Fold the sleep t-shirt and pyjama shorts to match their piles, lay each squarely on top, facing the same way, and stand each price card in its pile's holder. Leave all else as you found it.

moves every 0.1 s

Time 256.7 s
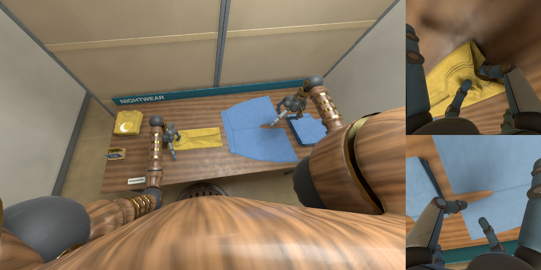C563 R639694389500600500437500578045t500467679i646500657m500532679r354500658e642627285 L444736360518598503403518485030t500531678i645500659m500481679r355500659e438672254

Lt500490501
L503503498t500490501m500504500
Lt500490501
L502502499t500493496i499500500m500516492r501500501
L502502499t500484488i496500503m500532479r504500504
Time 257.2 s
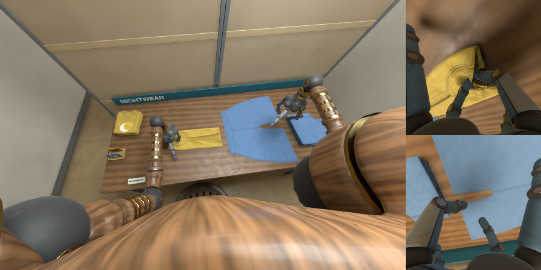C563 R639694389500600500437500578045t500467679i646500657m500532679r354500658e642627284 L445736360520598503403520485007t500514678i644500659m500488678r355500659e438672254

L502501499t500477482i492500506m500541469r508500507
L502500499t500477485i493500505r509500507
L502500499i495500504r508500506
Li498500501r508500506
Lt500477484r508500505
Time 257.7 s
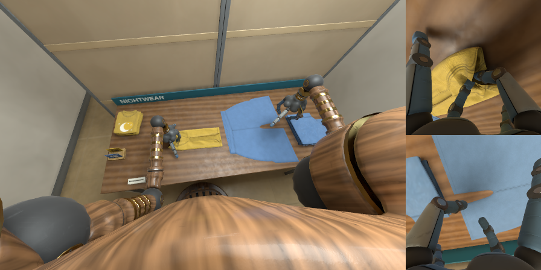C563 R639694389500600500437500578045t500467679i646500657m500532679r354500658e642627284 L447737360520598503403520485002t500514676i629500671m500493677r366500667e438672254

Li500500499r507500505
Lr504500502
Li504500497r504500502
Li505500497r501500501
Lr504500502
